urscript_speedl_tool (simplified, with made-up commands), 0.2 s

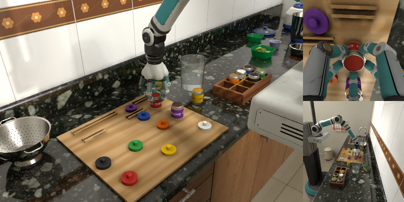R -1 545 980, 0 100 0, 99 0 -14, 45, tips 0 -30 147, 29 -9 148, 18 25 147, -18 24 147, -29 -9 147. Base. Camera 1463, -2 50 86, 100 3 0

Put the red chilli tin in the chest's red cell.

speedl(in_tool([-0.001, -0.003, -0.026, 0.00, 0.00, 0.00]), a=5)
rq_move(208)
set_thumb([0.000, 0.006, -0.007])
set_index([-0.015, 0.002, -0.011])
set_middle([-0.008, -0.014, -0.012])
set_ring([0.012, -0.018, -0.012])
set_little([0.016, 0.003, -0.012])
set_base([0.000, 0.000, 0.00])
